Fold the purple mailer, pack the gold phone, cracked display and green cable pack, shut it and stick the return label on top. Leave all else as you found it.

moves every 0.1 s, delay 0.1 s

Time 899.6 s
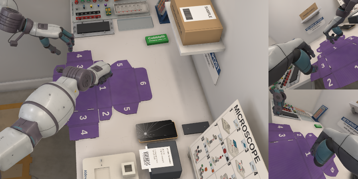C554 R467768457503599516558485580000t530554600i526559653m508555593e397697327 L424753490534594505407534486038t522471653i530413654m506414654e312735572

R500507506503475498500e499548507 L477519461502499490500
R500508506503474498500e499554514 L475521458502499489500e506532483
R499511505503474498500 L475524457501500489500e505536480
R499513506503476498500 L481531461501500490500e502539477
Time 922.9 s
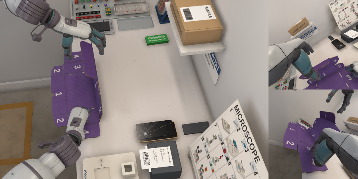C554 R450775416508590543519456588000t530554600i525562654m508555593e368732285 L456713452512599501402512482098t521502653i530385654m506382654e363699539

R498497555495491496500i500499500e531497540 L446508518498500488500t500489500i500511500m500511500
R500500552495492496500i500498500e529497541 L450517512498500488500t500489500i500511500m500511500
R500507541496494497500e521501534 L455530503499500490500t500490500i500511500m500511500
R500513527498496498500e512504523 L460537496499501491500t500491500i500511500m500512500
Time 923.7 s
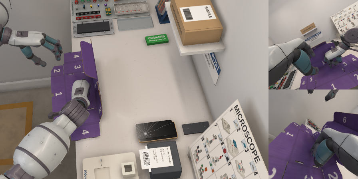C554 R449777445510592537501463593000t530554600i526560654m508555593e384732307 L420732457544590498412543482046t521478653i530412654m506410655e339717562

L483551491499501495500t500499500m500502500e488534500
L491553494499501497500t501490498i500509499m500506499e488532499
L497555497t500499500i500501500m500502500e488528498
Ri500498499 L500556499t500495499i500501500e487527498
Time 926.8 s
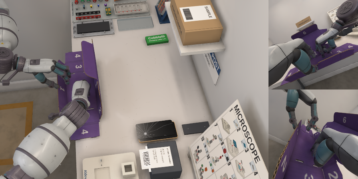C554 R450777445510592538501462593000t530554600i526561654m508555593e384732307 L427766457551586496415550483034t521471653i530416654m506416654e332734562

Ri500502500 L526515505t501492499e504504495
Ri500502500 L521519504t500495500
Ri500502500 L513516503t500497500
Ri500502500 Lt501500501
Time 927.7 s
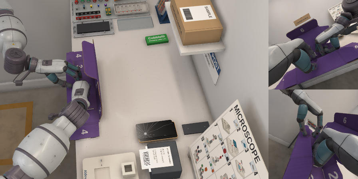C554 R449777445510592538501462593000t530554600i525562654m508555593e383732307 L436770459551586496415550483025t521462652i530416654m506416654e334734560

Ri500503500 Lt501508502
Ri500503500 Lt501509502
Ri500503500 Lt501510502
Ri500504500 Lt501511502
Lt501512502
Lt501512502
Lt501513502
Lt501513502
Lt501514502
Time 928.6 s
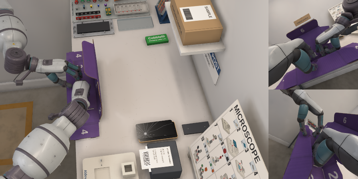C554 R449777445510592538501462593000t530554600i525562654m508555593e383732307 L437770459551586496415550483029t522465653i530416654m506416654e334734560

Ri499504501
Lt500511502
hold
Ri499505501 Lt500507502
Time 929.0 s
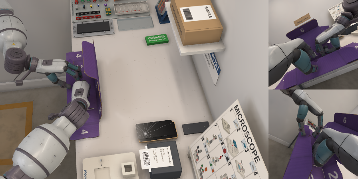C554 R449777445510592538501462593000t530554600i525563654m508555593e383732307 L437770459551586495415549483035t522471654i530416654m506416654e334734560

hold
Lt500503501
Lt500501500
Lt500499500
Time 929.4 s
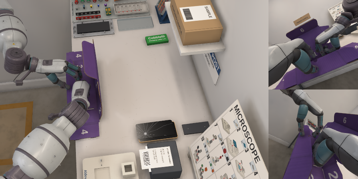C554 R449777445510592538501462593000t530554600i525563654m508555593e383732307 L437770459550586495414549483039t522475655i530416654m506416654e334734560

Lt500497499
Lt500496499
Lt499494499
L504507502t499493499
L498500501t499492499
L491493500t499491499
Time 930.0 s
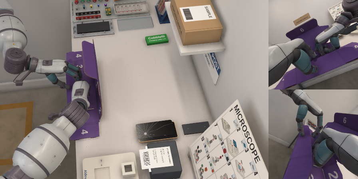C554 R449777445510592538501462593000t530554600i525563654m508555593e383732307 L436770459550586495414549483038t522474654i530416654m506416654e334734560

Ri500503500 L484489498
L479491496t500493499e496497504
L477497496e496498503
L478501496t501499500e496502501
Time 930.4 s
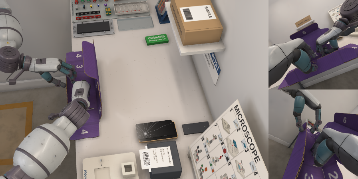C554 R450777445510592538501462593000t530554600i525562654m508555593e383732307 L430767458551586495415550483030t521466653i530416654m506416654e333734561

L486503497t500502500e497503501
Lt500503500
hold
Ri499504501 Lt500502500
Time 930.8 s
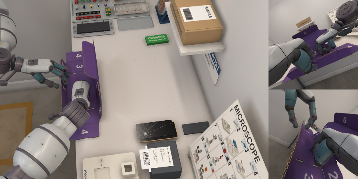C554 R450777445510592538501462593000t530554600i526562654m508555593e383732307 L423767456552586496415550483030t521466653i530416654m506416654e331734562

L500498502
L493483507499501502500
Ri499505501 L487469515497502503500
L490471533493504506500e462467532
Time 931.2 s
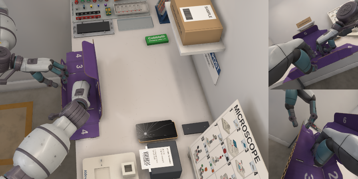C554 R449777445510592538501462592000t530554600i525562654m508555593e383732307 L422764457551586495415549484031t521468653i530416654m506416654e330733563

L495484549489506510500e443463538
Ri499505501 L499489558487507512500e433462538
L499490559486507512500e434466530
L499490559486506511500e438470523
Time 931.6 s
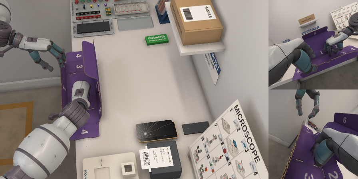C554 R449777445510592538501462593000t530554600i525562654m508555593e383732307 L418754474539590480408536484031t521468653i530416654m506416654e310718578

L500490555487504510500e449474516
L501494536491502507500
L501498514496501503500
hold
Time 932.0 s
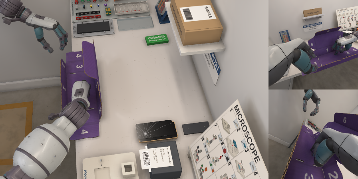C554 R449777445510592538501462593000t530554600i525562654m508555593e383732307 L417750494526589462404521484031t521468653i530416654m506416654e289708585

hold
hold
L502502501e501506499
Le500511499
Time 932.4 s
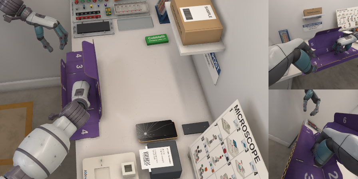C554 R449777445510592538501462593000t530554600i525563654m508555593e383732307 L417750495525589461403521485031t521468653i530416654m506416654e289708585

Le499513499
Le499514499
Le500515498
Le500514498
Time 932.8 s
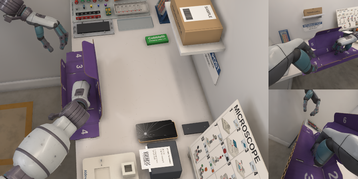C554 R449777445510592538501462593000t530554600i525562654m508555593e383732307 L417750495525589461403521485031t521468653i530416654m506416654e289713584

Le499515498
L501501501e498517498
Le499518497
Le499518497
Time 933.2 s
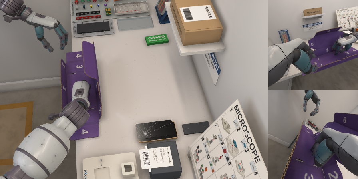C554 R449777445510592538501462593000t530554600i525562654m508555593e383732307 L417750495525589461403521485031t521468653i530416654m506416654e288720583

Le500519496
Le499520496
L501502501e500521495
Le500523494
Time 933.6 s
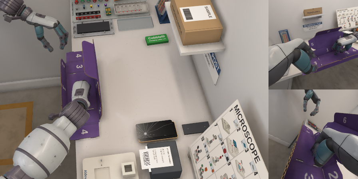C554 R449777445510592538501462593000t530554600i525563654m508555593e383732307 L417750494525589461403521485031t521468653i530416654m506416654e288728581

L502501501500499500500e501524493
L502501501e501526491
L501501501e501527490
L501501501500500500500e502529489
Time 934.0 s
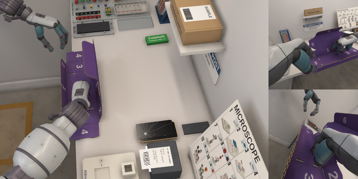C554 R449777445510592538501462593000t530554600i525562654m508555593e383732307 L417750495525589461403521485031t521468653i530416654m506416654e289738578

Le503531487
Le504532485
L502501501e504532483
L501502501e505531482
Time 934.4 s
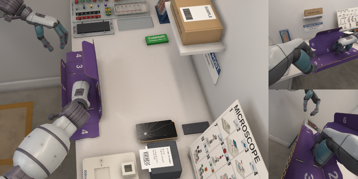C554 R449777445510592538501462593000t530554600i525562654m508555593e383732307 L417749494525589461403521485031t521468653i530416654m506416654e290750573

Le503520488
hold
hold
hold
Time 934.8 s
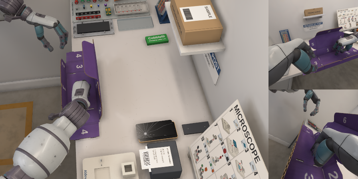C554 R449777445510592538501462593000t530554600i525562654m508555593e383732307 L417750495525589461403521485031t521468653i530416654m506416654e291759568

Lt500504501i500493500m500498500
Lt500525503i500470499m500482501
Lt500553495i500448491m500455495
Lt499561485i500436478m500438484
Lt498551477i500455480m500446480
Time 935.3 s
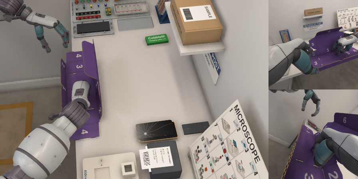C554 R449777445510592538501462593000t530554600i525562654m508555593e383732307 L417750494525589461403521485078t521491656i530389654m506398655e291759568

Lt497530480m500469484
Lt501514489i500490493m500486491
Li500495496m500492495
Lt504503497m500495496
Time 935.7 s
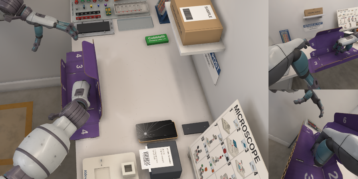C554 R449777445510592538501462593000t530554600i525562654m508555593e383732307 L417750494525589461403521485119t518542634i530343633m506345635e291759568

L502502502499500500500t501501498
L508510512490502503500
L515519524480503507500t500500499
L519524532475503508500
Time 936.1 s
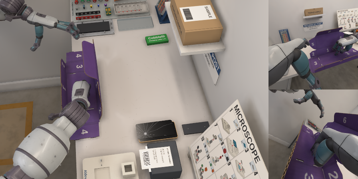C554 R449777445510592538501462593000t530554600i525563654m508555593e383732307 L418751496524587457403519485119t521545630i530340631m506340631e290759568

L520525531474502507500
L524529522476502505500
L529534512480501503500
L532538501485500501500
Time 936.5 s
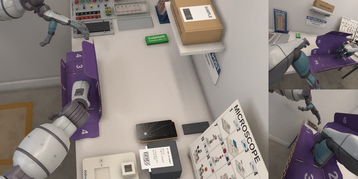C554 R449777445510592538501462593000t530554600i525562654m508555593e383732307 L426760506514567427401503485119t521545630i530340631m506340631e287765565

L531536495488499500500
L520524494493499500500
L508510497
hold
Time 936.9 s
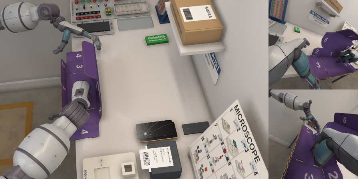C554 R449777445510592538501462593000t530554600i525562654m508555593e383732307 L437773505513553416401499485119t521545630i530340631m506340631e294776554

hold
hold
hold
L500506490
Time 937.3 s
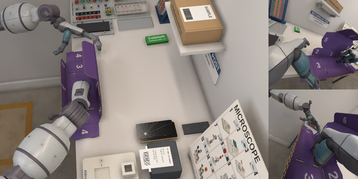C554 R449777445510592538501462593000t530554600i525562654m508555593e383732307 L437773505513553416401500484119t521545630i530340631m506340631e294776554

L499510479
L500510476
L502505481
L503502490
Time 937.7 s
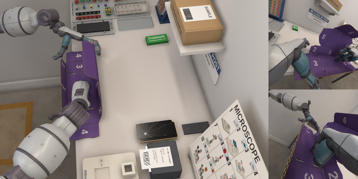C554 R449777445510592538501462593000t530554600i525563654m508555593e383732307 L436776498513553416401500484119t521545630i530340631m506340631e294778552

hold
hold
hold
L501501500t500496503i500504504m500504504
Lt500493507i500508507m500507507
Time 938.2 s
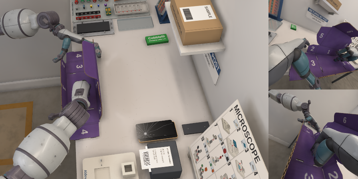C554 R449777445510592538501462593000t530554600i525562654m508555593e383732307 L437776496513553416401500484119t521545630i530340631m506340631e295779551

L501500499t500490510i500511510m500510510
L502500499t500489510i500511510m500511510
L502500499t500489508i500511509m500511509
L501500499t501490506i500504503m500511508
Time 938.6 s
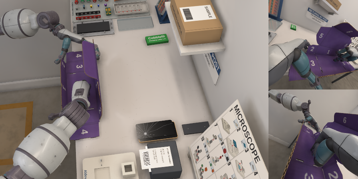C554 R449777445510592538501462593000t530554600i525562654m508555593e383732307 L437776495513553416401500484119t521536639i530350640m506349641e295779551

L501500498t501499502i500498498m500511508
L502499498t501508493m500512507
L502498498m500512506
Ri499506501 L502498499m500512504
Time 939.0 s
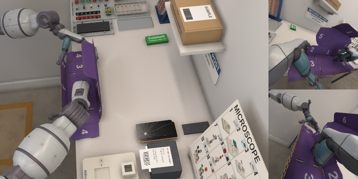C554 R449777445510592538501462593000t530554600i525562654m508555593e383732307 L437775495513553416401500484119t521531643i530352642m506363651e296779551

L502498499t500494503i500505502m500499499
L501498499t501482511i499512505m500499498
L501498499t501473514i499518507m500502499
Lt502476511i499516506m501508501
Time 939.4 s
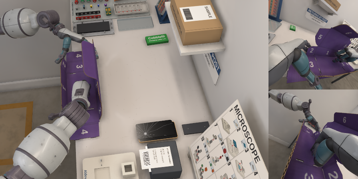C554 R449777445510592538501462593000t530554600i525563654m508555593e383732307 L437774494513553416401500484119t520532641i530356643m505368653e296778551

L502500499t501484505i500515505m500511502
Lt501485502i500515506m500512502
L501500499t500486501i500514506m500512501
L501500499t500485502i500513506m500510501
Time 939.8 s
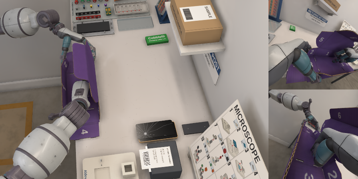C554 R449777445510592538501462593000t530554600i525563654m508555593e383732307 L438773494513553416401500484111t521507652i529374650m506378654e296778551

Lt500479505i500519507m500515499
Lt500481505
Lt500486503
Lt500488500i501512498m500509499
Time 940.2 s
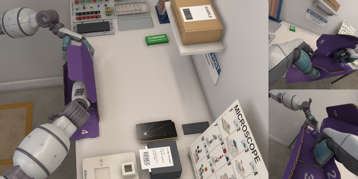C554 R449777445510592538501462593000t530554600i525563654m508555593e383732307 L438773494514553416401500484077t521489656i529390658m506395654e296778551

L501502500500500500500t500497499i501506497m500506500
L501502499t500505499i501500497m500502500
L502501496t500509498i500495498m500500501
L503501493t500510498i500496499m500501500
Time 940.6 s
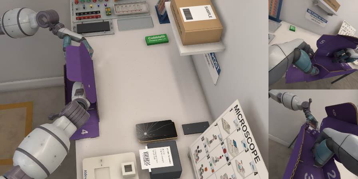C554 R449777445510592538501462593000t530554600i525563654m508555593e383732307 L438773494514553416401500484063t520483656i530398656m506402653e296778551

L503502490i500497499
L502502489t501501499i501501500m500504500
L502501489t502498500i500502500
L503501488t502497500i500503500m500504500
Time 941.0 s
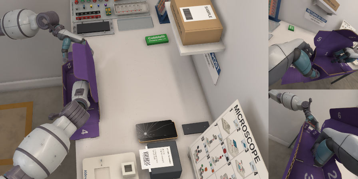C554 R449777445510592538501462593000t530554600i525562654m508555593e383732307 L438773491514553416401500484074t519493654i529393655m506403654e297779550

L504502484t502496500i500505500m500504500
L504502480t502495500i501505500m500504500
L504502478t502493500i501506500m500504500
L504501479t502492500i500506500m500505500
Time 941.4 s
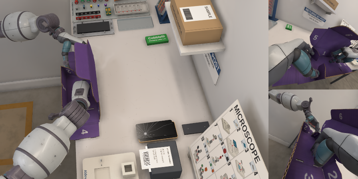C554 R449777445510592538501462593000t530554600i525562654m508555593e383732307 L439773485513553416401500484065t520488653i529398655m506408654e300780548

L504501480t501491499i500507499m500506499
L504501482t501491499i500508499m500506499
L503502488t501490499i500508499m500505500
Lt501491499i500508499m500503500
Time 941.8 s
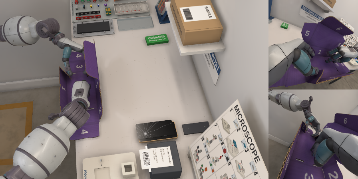C554 R449777445510592538501462593000t530554600i525563654m508555593e383732307 L440773476513553416401500484047t521478653i530407654m506415653e303782545

Lt500491499i500507499
L501501501t500492499i500507500m500501500
Lt500492499i500507500
Lt500493499i500507500
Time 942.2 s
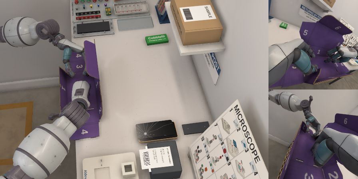C554 R449777445510592538501462593000t530554600i525563654m508555593e383732307 L441773475514553416401500484030t522467652i530416653m506418653e303783544

Lt500498500i500503500m500499500
Lt499506502i500497501m500497501
Lt499508502i500494501m500496501
L501502504t499508502
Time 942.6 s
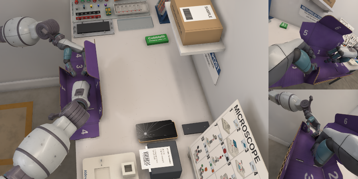C554 R449777445510592538501462593000t530554600i525563654m508555593e383732307 L441773475514553416401500484022t522462651i530421653m506418653e303783544

L498502522
Ri500505501 L494502543500500499500
L489499552502502496500
L485497549504504492500t500501500i500499500m500499500
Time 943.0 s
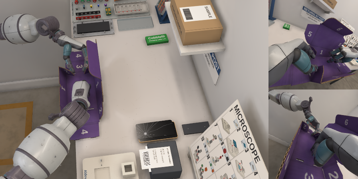C554 R449777445510592538501462592000t530554600i525563654m508555593e383732307 L439773484514553417401501484033t521469653i530416654m506415654e299781548

L479492536507507484500t500501500i500497500m500498500
Ri499505501 L475490523509510479500
L483493510507507485500
Ri499505501
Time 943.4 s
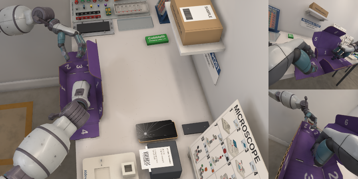C554 R450777445510592538501462593000t530554600i526563654m508555593e383732307 L430769500518558420403523494036t521470653i530414654m506413654e288779554

hold
R501502500500500500500 L501501500500500500500
L501501501
R501502501
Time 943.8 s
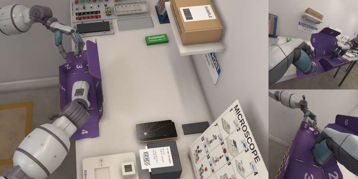C554 R450777445510592538501462592000t530554600i525563654m508555593e383732307 L429769501520559422404528497037t521470653i530413654m506413654e286779554

hold
hold
hold
R500504500 L488495506505505490500
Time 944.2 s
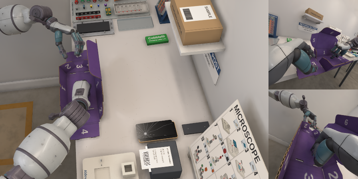C554 R450777445510592538501462592000t530554600i525563654m508555593e383732307 L429769501520559422404528497037t521470653i530413654m506413654e286779554

R499507500499500501500 L476489513511510480500
R498509500 L471486516513512476500
R498511501 L474487514512511478500
Ri500502500 L485494509507507486500
